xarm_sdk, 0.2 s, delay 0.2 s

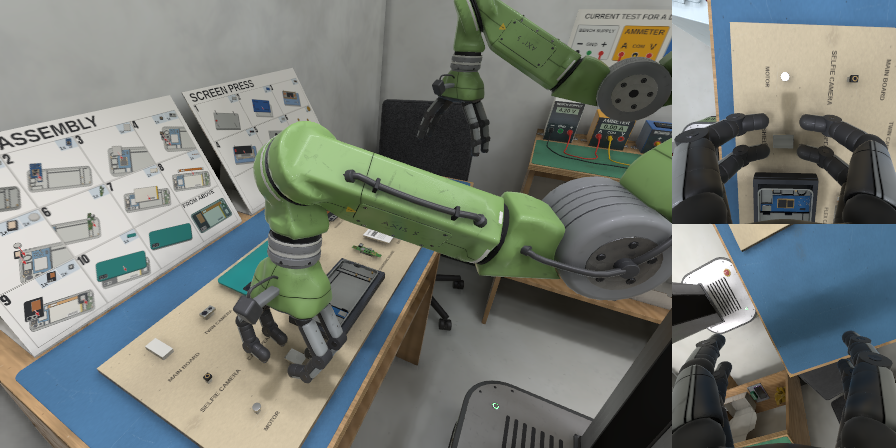R 418 -199 982, 0 2 -100, 93 -37 0, 126, tips 18 -74 147, 18 74 147, -18 74 147, -18 -74 147. L 461 394 854, 0 21 -98, 100 0 0, 29, tips 18 22 131, 18 -23 131, -18 -23 131, -18 22 131. Base. Camera 265 616 1239, 42 -74 -53, -87 -49 0
right.set_servo_cartesian([417.8, -199.1, 982.1, -179.8, -1.0, 68.5])
right.set_gripper_position(850)
right.move_thumb(18.4, -73.8, 146.7)
right.move_index(18.4, 73.7, 146.7)
right.move_middle(-18.4, 73.7, 146.7)
right.move_ring(-18.4, -73.6, 146.7)
left.set_servo_cartesian([460.9, 393.7, 853.6, 180.0, -12.0, 90.3])
left.set_gripper_position(198)
left.move_thumb(18.4, 22.5, 130.8)
left.move_index(18.4, -22.9, 130.6)
left.move_middle(-18.4, -22.8, 130.6)
left.move_ring(-18.4, 22.4, 130.8)
base.move(0.0, 0.0, 0.0)

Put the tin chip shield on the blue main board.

right.set_servo_cartesian([417.7, -199.2, 982.1, -179.8, -0.9, 68.5])
left.set_servo_cartesian([460.7, 393.7, 845.3, 180.0, -12.0, 90.3])
left.set_gripper_position(199)
left.move_thumb(18.4, 22.4, 130.8)
left.move_index(18.4, -22.8, 130.5)
left.move_middle(-18.4, -23.0, 130.7)
left.move_ring(-18.4, 23.0, 130.7)
